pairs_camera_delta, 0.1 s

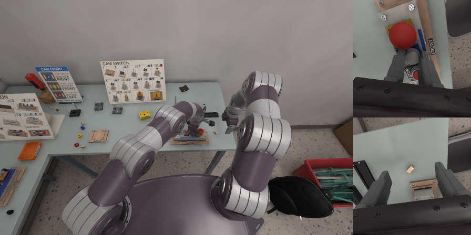R 294 48 906, 1 56 83, 3 83 -56, 80. L 103 87 929, 0 57 82, -45 74 -51, 27. Base. Camera 891, 0 -57 -82

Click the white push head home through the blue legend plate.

R: position x=+0 y=+0 z=+0 | L: position x=+0 y=+7 z=+8 rotation rx=-0.2 ry=+0.0 rz=+0.0 grip=-26 | base forward=+0 left=+0 turn_left=+0.0
